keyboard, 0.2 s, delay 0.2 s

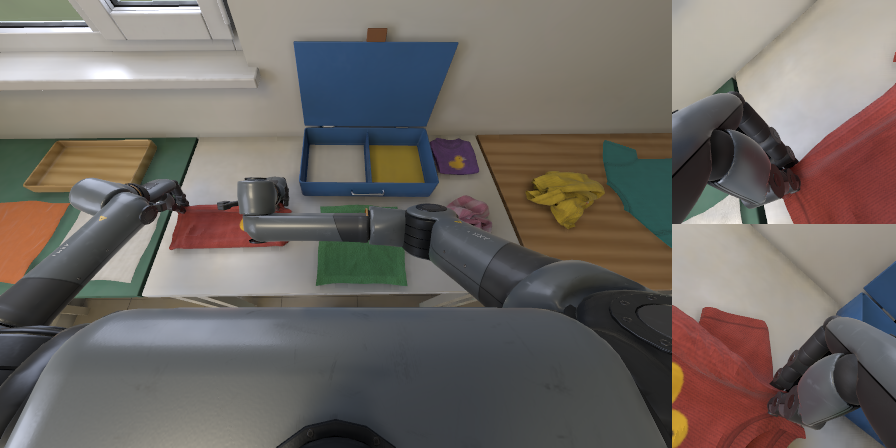R -182 582 366, 1 100 -1, -2 1 100, 0, tips 16 37 124, 24 53 126, 6 53 125, -13 48 121. L -465 581 357, 0 100 -1, 2 -1 -100, 0, tips 16 -36 124, 24 -50 125, 6 -50 126, -13 -48 121. Base. Head 0 63. Camera 626, 0 89 45, 100 0 0

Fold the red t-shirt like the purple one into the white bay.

R> r16 s8 k2 L> d1 r16 s8 k2
